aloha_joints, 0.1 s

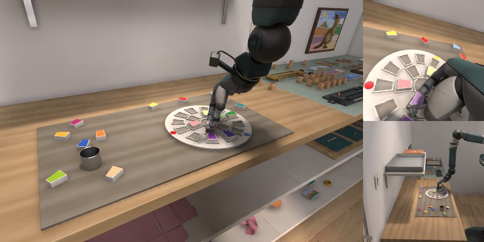R joints 2 68 112 -32 35, 526 15 46, 0 35 -94, 85 -49 -18, 15, tips 15 26 125, 15 66 126, 7 44 67. Torso joints 859. Base. Camera 134 352 318, 74 -46 -48, -51 -86 4
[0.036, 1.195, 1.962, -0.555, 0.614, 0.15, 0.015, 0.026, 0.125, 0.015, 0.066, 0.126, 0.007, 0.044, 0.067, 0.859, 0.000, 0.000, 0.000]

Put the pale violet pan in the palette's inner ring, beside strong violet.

[0.039, 1.220, 1.952, -0.587, 0.613, 0.00, 0.016, 0.033, 0.123, 0.016, 0.059, 0.124, 0.007, 0.044, 0.067, 0.859, 0.000, 0.000, 0.000]
